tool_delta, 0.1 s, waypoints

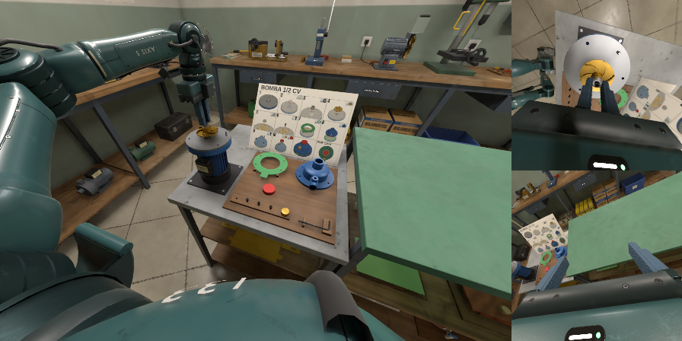R 535 16 -84, 26 50 82, 92 14 -38, 110. L -164 250 514, 1 100 0, 35 0 94, 16. Base. Head 20 42. Camera 499, 0 68 74, 100 0 0

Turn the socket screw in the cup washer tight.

R500500500 L500501500499500423500 B500500500 E495499
